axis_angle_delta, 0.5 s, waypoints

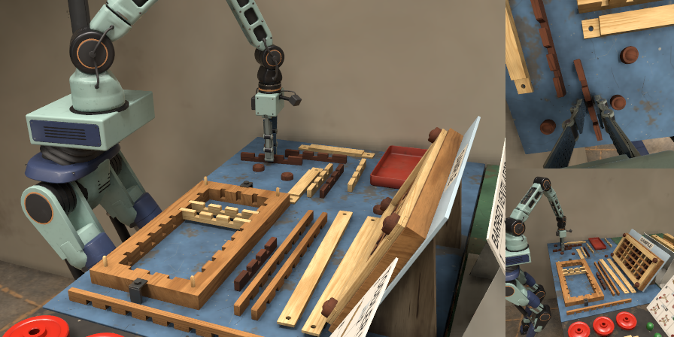R 407 263 32, -1 0 -100, 1 -100 0, 22. Base. Camera 871 -1296 658, -29 88 -38, 95 30 -3

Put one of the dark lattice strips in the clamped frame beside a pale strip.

position: 0.0 0.0 -0.5; rotation: 0.53 -0.84 -0.13 0.2; gripper: 0.0
